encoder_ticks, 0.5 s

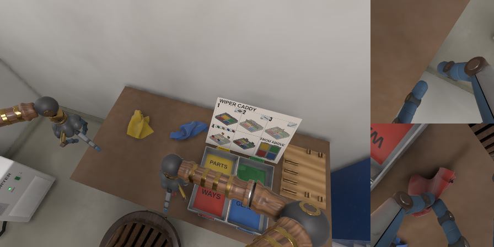R joints 52 69 -126 124 52 -75 -6, 434 -152 122, 0 0 -100, 0 100 0, 0, tips 0 -7 178, 129 0 171, 2 10 179, -116 0 177. L joints 82 69 -116 116 59 -78 27, 498 402 147, -1 0 -100, -97 25 1, 30, tips 0 25 179, 146 0 157, 0 -25 179, -144 0 159. Torso joints 590. Base. Camera 257 -259 1090, 45 15 -88, 31 -95 0
2639,2833,617,3460,2635,1192,1978,0,0,-7,178,129,0,171,2,10,179,-116,0,177,2978,2830,730,3364,2719,1159,2360,30,0,25,179,146,0,157,0,-25,179,-144,0,159,590,0,0,2048

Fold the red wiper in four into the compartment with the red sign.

2679,2844,586,3448,2623,1227,1944,0,0,20,158,130,0,170,0,-31,145,-116,0,177,2978,2830,730,3364,2719,1159,2360,30,0,25,179,146,0,158,0,-25,179,-147,0,157,590,0,0,2048
